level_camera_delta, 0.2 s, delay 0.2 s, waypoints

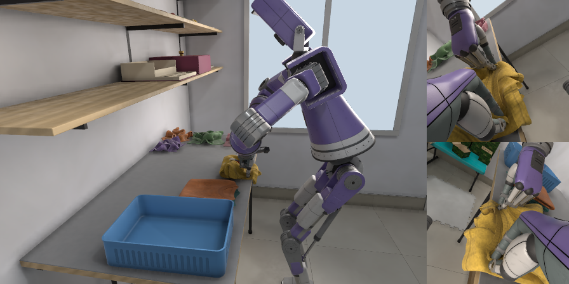R 173 552 1297, 0 100 1, -46 0 -89, 0, tips 16 41 123, 18 55 125, 7 45 63, -10 43 56. L 141 551 1155, -1 100 1, -3 1 -100, 0, tips 14 -40 123, 16 -55 125, 7 -45 62, -10 -43 56. Base. Camera 569, -1 32 95, 100 3 0

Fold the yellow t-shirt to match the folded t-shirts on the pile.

R490502503500499500500t501513495i501486495m500499501r500499501 L500503499500499499500t502488495i502514495m500501501r500501500 B500500500
